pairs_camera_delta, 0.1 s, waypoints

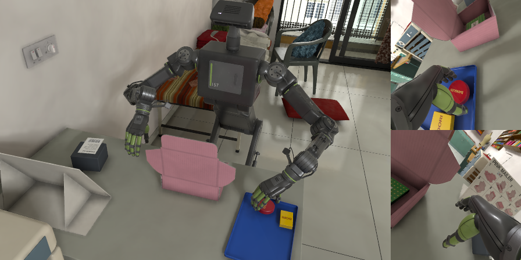R -226 71 1357, -4 87 49, -28 46 -84, 94, tips 15 -8 124, 21 101 126, 4 101 126, -13 102 122, -27 99 105. L 267 273 1230, -7 84 54, 97 -6 22, 80, tips 15 1 125, 21 -94 125, 4 -95 125, -13 -96 122, -27 -96 106. Base. Camera 1703, 3 -84 -55

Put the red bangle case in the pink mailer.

R: position x=+0 y=+1 z=+0 grip=-1 thumb thumb_x=+0 thumb_y=+0 thumb_z=+0 index index_x=+0 index_y=+0 index_z=+0 middle middle_x=+0 middle_y=+0 middle_z=+0 ring ring_x=+0 ring_y=+0 ring_z=+0 little little_x=-1 little_y=+1 little_z=+0 | L: position x=-1 y=+7 z=+5 rotation rx=-0.2 ry=-0.2 rz=+0.0 grip=-8 thumb thumb_x=+0 thumb_y=-5 thumb_z=+0 index index_x=+0 index_y=+8 index_z=+0 middle middle_x=+0 middle_y=+7 middle_z=+0 ring ring_x=+0 ring_y=+7 ring_z=+0 little little_x=+0 little_y=+6 little_z=+2 | base forward=+0 left=+0 turn_left=+0.0
